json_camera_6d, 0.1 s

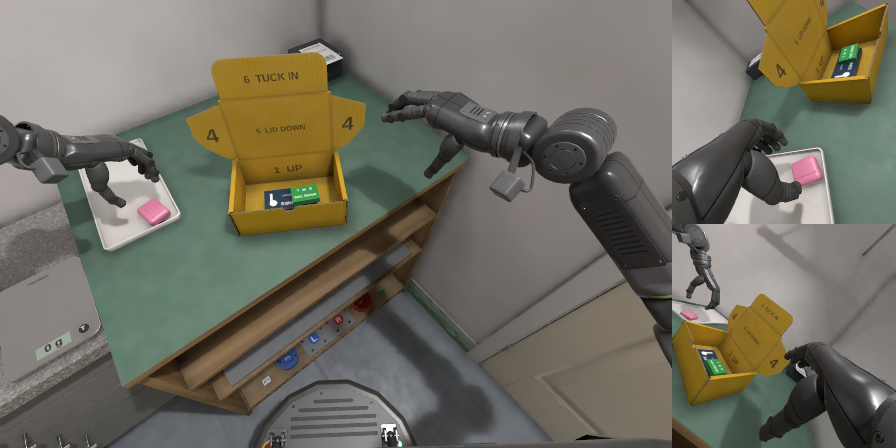R 124 -133 518, -42 16 89, -61 -78 -15, 96, tips 15 -12 123, 21 106 124, 4 106 125, -12 107 122, -28 104 102. L -376 -68 582, 1 56 83, -51 71 -48, 57, tips 15 -11 124, 21 -83 126, 4 -83 126, -13 -83 122, -28 -85 109. Base. Head -2 52. Camera 1364, -1 -58 -82
{"right": {"position": [0.124, -0.133, 0.518], "rotation": [-0.670, 0.609, -0.425, -0.611, -0.777, -0.149], "gripper": 0.096, "thumb": [0.015, -0.012, 0.123], "index": [0.021, 0.106, 0.124], "middle": [0.004, 0.106, 0.125], "ring": [-0.012, 0.107, 0.122], "little": [-0.028, 0.104, 0.102]}, "left": {"position": [-0.376, -0.068, 0.582], "rotation": [0.858, 0.423, -0.291, -0.513, 0.715, -0.475], "gripper": 0.057, "thumb": [0.015, -0.011, 0.124], "index": [0.021, -0.083, 0.126], "middle": [0.004, -0.083, 0.126], "ring": [-0.013, -0.083, 0.122], "little": [-0.028, -0.085, 0.109]}, "base": [0.000, 0.000, 0.000], "head": [-0.036, 0.909]}

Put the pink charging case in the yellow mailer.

{"right": {"position": [0.124, -0.133, 0.519], "rotation": [-0.670, 0.609, -0.425, -0.612, -0.777, -0.150], "gripper": 0.096, "thumb": [0.015, -0.012, 0.123], "index": [0.021, 0.106, 0.124], "middle": [0.004, 0.107, 0.125], "ring": [-0.012, 0.107, 0.121], "little": [-0.028, 0.104, 0.103]}, "left": {"position": [-0.386, -0.066, 0.589], "rotation": [0.787, 0.501, -0.361, -0.618, 0.640, -0.458], "gripper": 0.057, "thumb": [0.015, -0.010, 0.125], "index": [0.021, -0.083, 0.126], "middle": [0.004, -0.083, 0.126], "ring": [-0.013, -0.083, 0.122], "little": [-0.028, -0.085, 0.109]}, "base": [0.000, 0.000, 0.000], "head": [-0.036, 0.909]}
